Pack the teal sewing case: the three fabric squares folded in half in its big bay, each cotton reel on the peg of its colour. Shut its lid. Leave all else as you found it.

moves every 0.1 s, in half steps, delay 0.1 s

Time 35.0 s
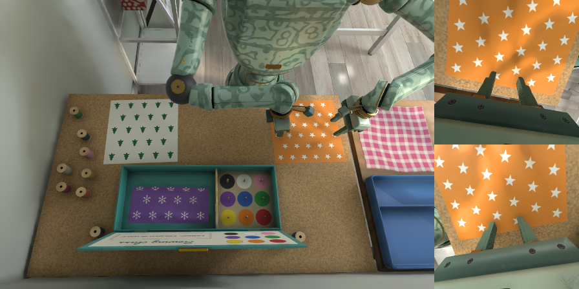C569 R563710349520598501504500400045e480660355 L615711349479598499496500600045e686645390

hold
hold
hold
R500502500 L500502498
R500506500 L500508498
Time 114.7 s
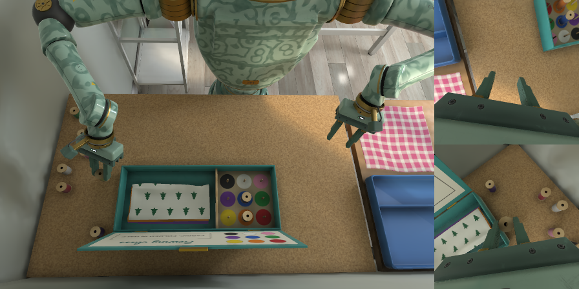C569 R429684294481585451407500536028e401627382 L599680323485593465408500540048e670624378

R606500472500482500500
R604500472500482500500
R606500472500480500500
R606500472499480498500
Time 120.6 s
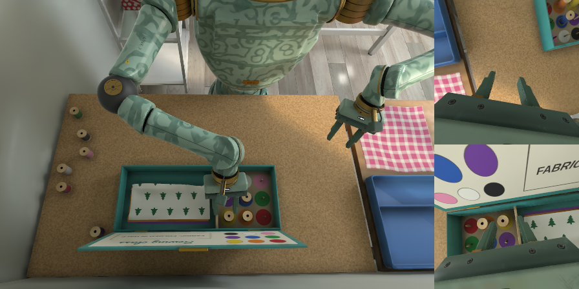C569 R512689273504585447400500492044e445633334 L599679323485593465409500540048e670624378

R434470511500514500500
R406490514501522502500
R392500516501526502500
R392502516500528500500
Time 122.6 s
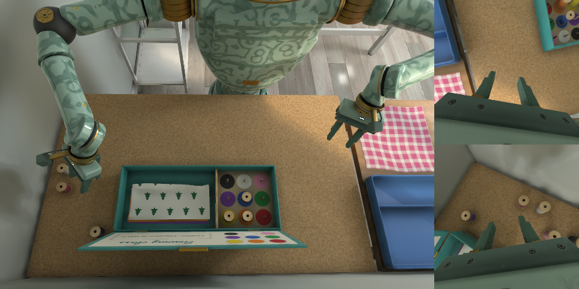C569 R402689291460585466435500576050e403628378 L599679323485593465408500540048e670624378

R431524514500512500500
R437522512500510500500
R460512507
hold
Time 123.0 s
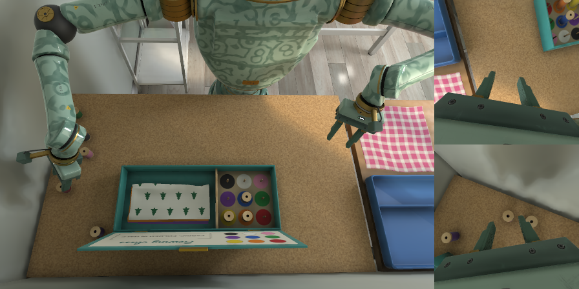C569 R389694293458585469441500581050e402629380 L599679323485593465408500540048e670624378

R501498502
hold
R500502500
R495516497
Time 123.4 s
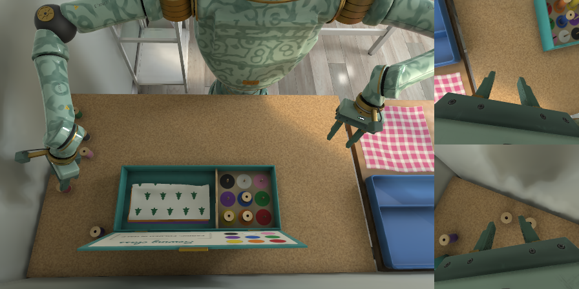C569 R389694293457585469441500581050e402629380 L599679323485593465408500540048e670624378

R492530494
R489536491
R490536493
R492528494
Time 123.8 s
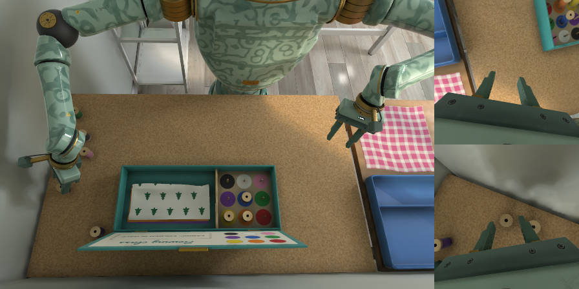C569 R387701292457585469441500581050e403631377 L599679323485593465408500540048e670624378

R494522495
R493518498
R493516498
R498508499
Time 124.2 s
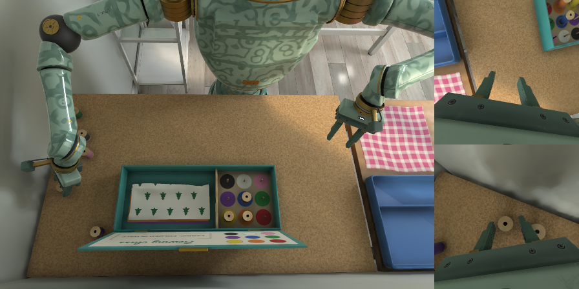C569 R386706291457585469441500581050e404633376 L599679323485593465408500540048e670624378

R500502500
hold
R500498500500502500486
hold
hold
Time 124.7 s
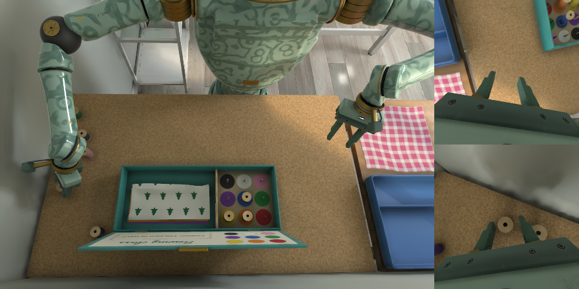C569 R386706290457585469441500581036e404633375 L599679323485593465408500540048e670624378

hold
R501500502500498500487
hold
R501500502500500500500
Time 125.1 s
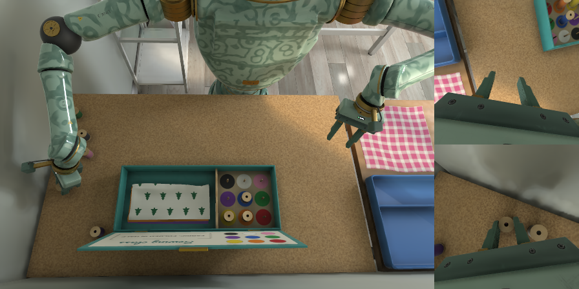C569 R386706290457585469441500581029e404633375 L599679323485593465408500540048e670624378

hold
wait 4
R500488500
R500476500
R500470500
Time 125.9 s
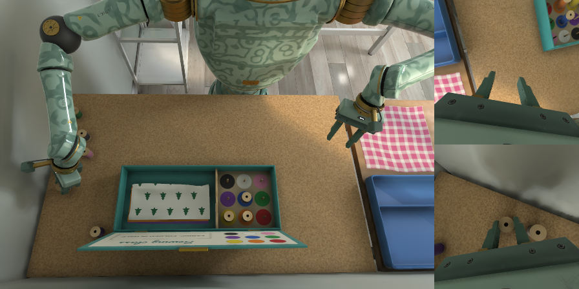C569 R386704290457585469441500581029e404632376 L599679323485593465408500540048e670624378

R502468501
R508462500500498500500
R516456498500494500500
R522454498500492500500
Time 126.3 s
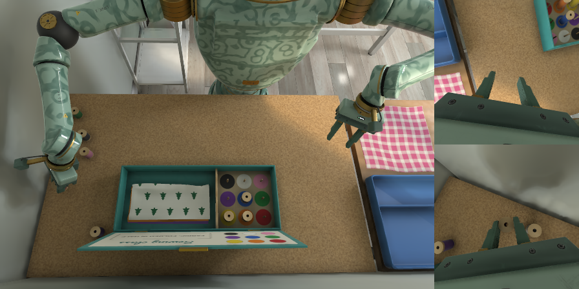C569 R388696290458585468439500579029e403630378 L599679323485593465408500540048e670624378

R526456497500490500500
R538462495500486500500
R550468494500482500500
R556474492500480500500
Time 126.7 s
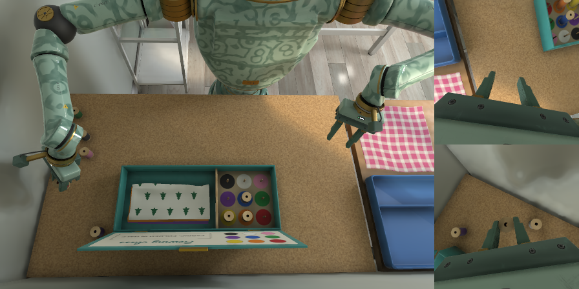C569 R396688289461585464431500573029e402628379 L599679323485593465408500540048e670624378

R562476491500478500500
R582484489500472500500e502490493
R604494485500468500500
R616498483499466498500
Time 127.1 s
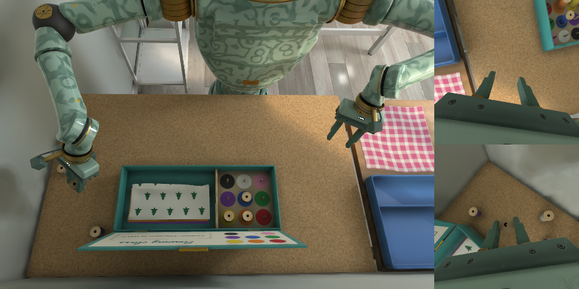C569 R413684287469584456418499557029e403627377 L599679323485593465409500540048e670624378

R616502485501466498500
R615500486502466499500
R616500483500466500500
R616498483499468498500e524498454
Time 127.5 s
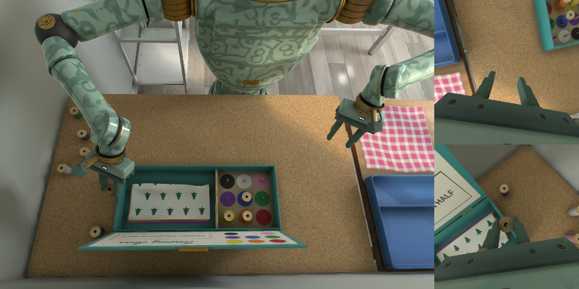C569 R438684283481585451406499535029e407628369 L599679323485593465408500540048e670624378

R616498485499468498500
R616498485499466498500
R615500486500466500500
R615500488500466500500
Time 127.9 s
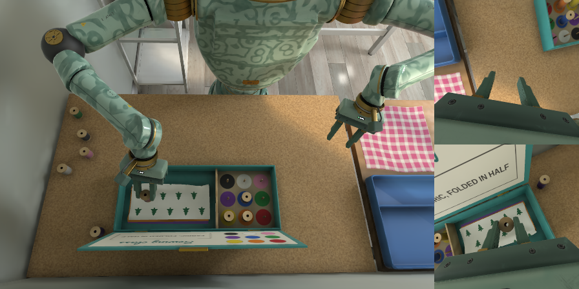C569 R464684280494585447401499511029e414628357 L599679323485593465408500540048e670624378

R615500488499466498500
R615498488499466498500e548500449
R615498488500466500500e555498447
R615498488500468500500e558502450
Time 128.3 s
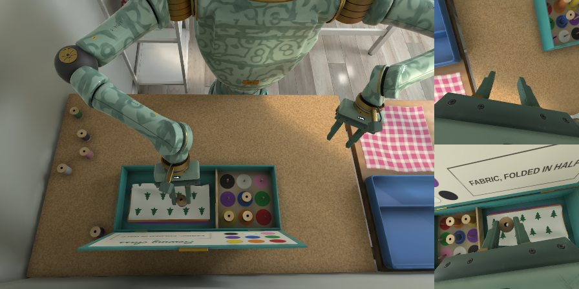C569 R489684277507585448401499485029e425629346 L599679323485593465408500540048e670624378

R615500488499466498500e561506453
R613498488499466498500
R613498488500466500500
R615498488500466500500
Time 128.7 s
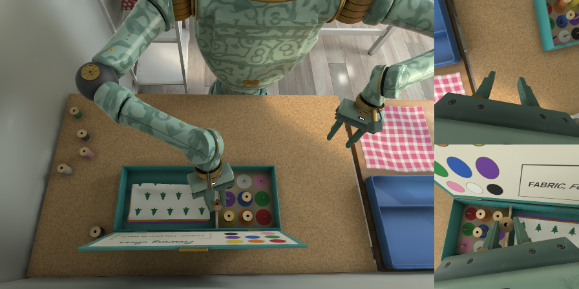C569 R514684274520585452408500461029e440630336 L599679323485593465408500540048e670624378

R611500489498468499500
R591506490498474499500
R569514493500480500500
R557516494500484500500
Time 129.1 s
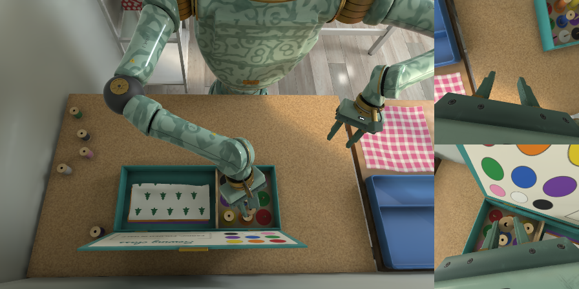C569 R535686272530585457418500443029e454632330 L599679323485593465408500540048e670624378

R554516493499484498500
R540518495
R527520499
R521520500
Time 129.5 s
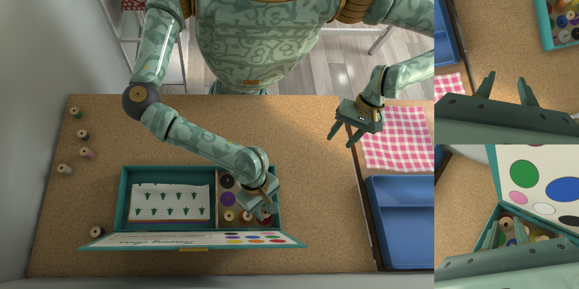C569 R544690271533585459422500437029e462635328 L599680323485593465408500540048e670624378

R518520499
R510518499
R502518499
R499518502
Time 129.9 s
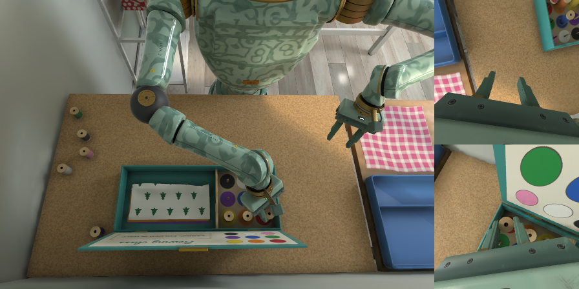C569 R546695271533585459422500437029e465638328 L599680323485593465408500540048e670624378

R499516502
R500508500
R500502500
hold
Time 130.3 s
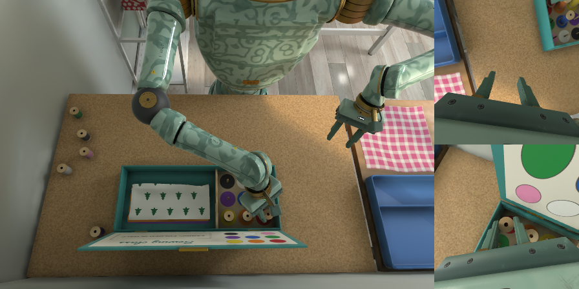C569 R546697271533585459422500437029e465640329 L599679323485593465408500540048e670624378

hold
R499500498
R497502497
R498506499
R498508501
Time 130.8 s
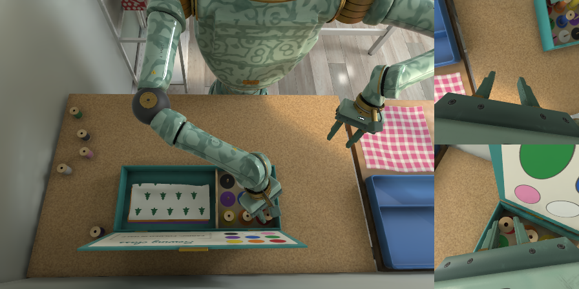C569 R546698270533585459422500437029e465640329 L599680323485593465408500540048e670624378

R501510502
R501510502
R500510500
R500510500
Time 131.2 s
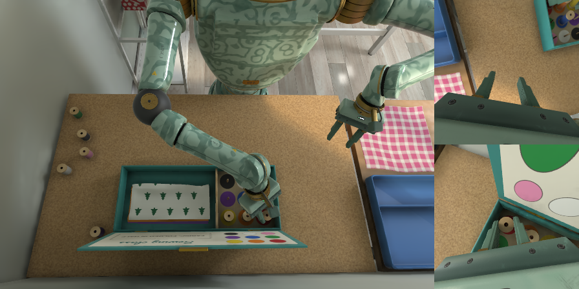C569 R546700270533585459422500437029e466641329 L599679323485593465408500540048e670624378

R501510502
R501512502
R498512501
R498510501
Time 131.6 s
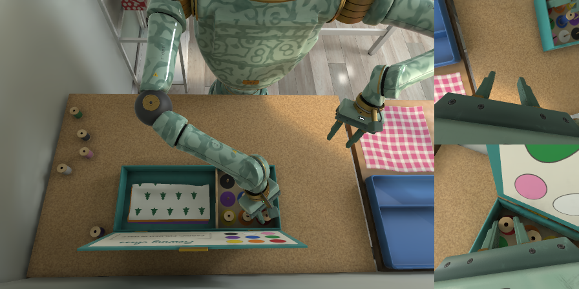C569 R546703270533585459422500437029e466643329 L599679323485593465408500540048e670624378

hold
R501502502
hold
hold
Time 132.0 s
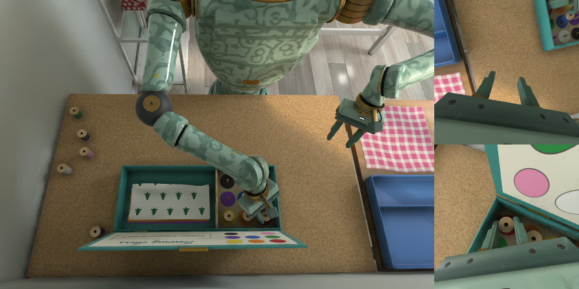C569 R546704270533585459422500437029e466644329 L599679323485593465408500540048e670624378

R500498500500498500510
hold
R500498500498500501504
hold
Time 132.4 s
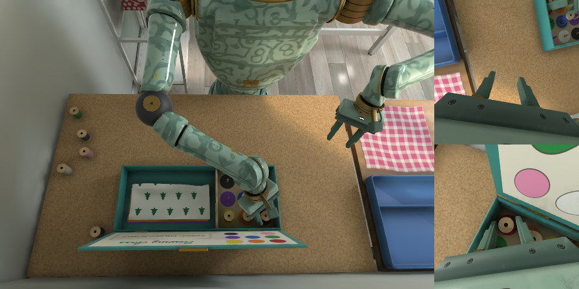C569 R546704270533585459422500437037e466644329 L599679323485593465408500540048e670624378

R499496502500500500500
R497484505
R494472508
R492466509
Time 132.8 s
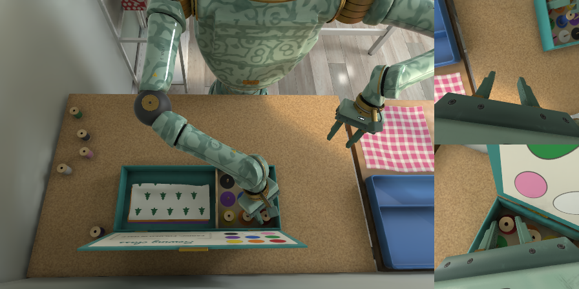C569 R545701271533585459422500437036e465642329 L599680323485593465409500540048e670624378

R494468508
R495480506
hold
R501498502
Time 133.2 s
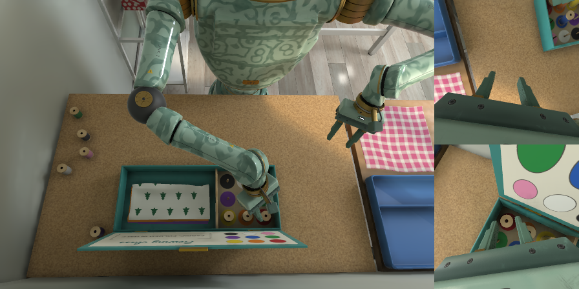C569 R544697272533585459422500437036e463639329 L599680323485593465408500540048e670624378

hold
R498494501500500500504
R484476502
R468456505500502500503
R460448505
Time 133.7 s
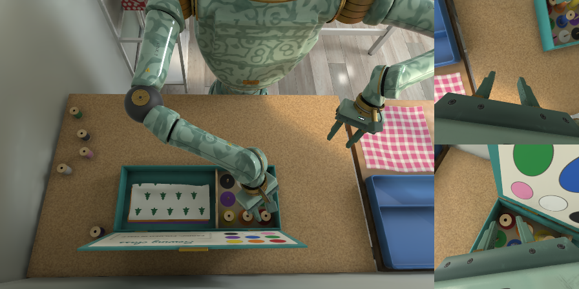C569 R541692272533585458422500437044e459636329 L599680323485593465409500540048e670624378

R456450504500502500500
R435470504500504500500
R409490503500506500500e426484525
R397502505502506499500
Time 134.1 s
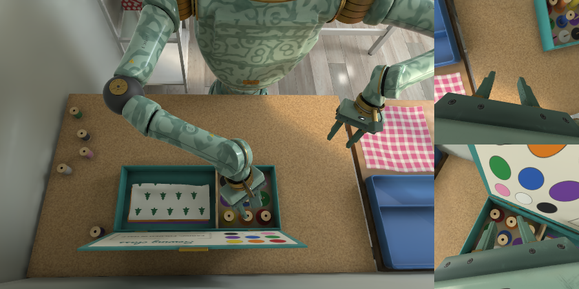C569 R527685273532585457420500440044e446632333 L600680323485593465409500540048e670624378

R395500503502506499503
R397502505501508502500
R399502502501508502500
R397502503500506500500
